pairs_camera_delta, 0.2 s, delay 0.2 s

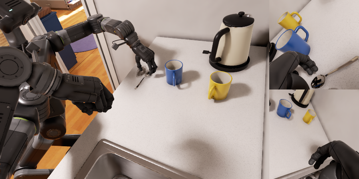R -102 50 477, 16 71 69, 94 -32 11, 24, tips 15 27 124, 24 66 126, 6 66 125, -9 40 66, -21 39 59. L 57 -97 901, 15 70 70, -79 -34 51, 47, tips 15 -16 124, 23 -78 125, 6 -78 125, -10 -40 66, -22 -39 60. Camera 595, -16 -71 -69

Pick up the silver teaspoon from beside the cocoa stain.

R: position x=+0 y=+0 z=+0 rotation rx=+0.0 ry=+0.0 rz=+0.0 grip=+1 thumb thumb_x=+0 thumb_y=+0 thumb_z=+0 index index_x=+0 index_y=-1 index_z=+0 middle middle_x=+0 middle_y=+0 middle_z=+0 ring ring_x=+0 ring_y=+0 ring_z=+0 little little_x=-1 little_y=+0 little_z=+0 | L: position x=+2 y=+7 z=+8 grip=-1 thumb thumb_x=+0 thumb_y=+0 thumb_z=+0 index index_x=+0 index_y=+0 index_z=+0 middle middle_x=+0 middle_y=+0 middle_z=+0 ring ring_x=+0 ring_y=+0 ring_z=+1 little little_x=+0 little_y=+0 little_z=+0
